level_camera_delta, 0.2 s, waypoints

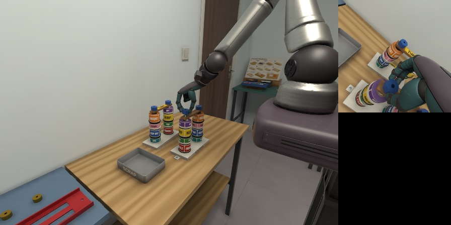R 74 260 727, 0 100 -1, -85 1 53, 23, tips 14 28 124, 24 67 125, 6 65 125, -10 43 56, -22 42 51. Base. Camera 1283, 0 35 94, 100 0 0

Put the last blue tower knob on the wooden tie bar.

R500510500500500500485t502516495i499490498m500494497r500500500l501499501
